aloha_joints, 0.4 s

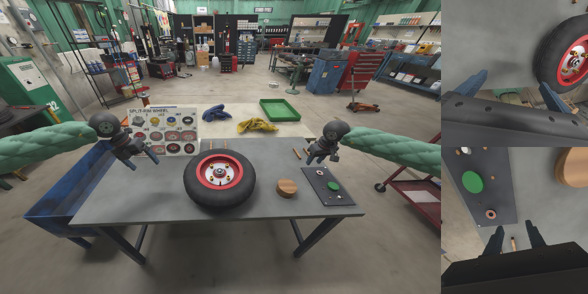R joints 64 79 -72 116 -106 79 33, 657 -505 894, 15 -4 -99, -8 100 -5, 46. L joints 74 72 -76 126 -83 76 48, 603 301 969, 0 -34 -94, -6 -94 34, 110. Torso joints 656. Base. Camera 145 -5 1426, 77 -4 -63, -5 -100 0
[1.292, 1.261, -1.334, 2.192, -1.448, 1.320, 0.837, 1.00, 1.110, 1.373, -1.260, 2.029, -1.841, 1.387, 0.582, 0.42, 0.656, 0.000, 0.000, 0.000]

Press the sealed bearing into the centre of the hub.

[1.292, 1.261, -1.334, 2.193, -1.448, 1.321, 0.837, 1.00, 1.078, 1.372, -1.274, 1.865, -1.742, 1.398, 0.189, 0.42, 0.656, 0.000, 0.000, 0.000]
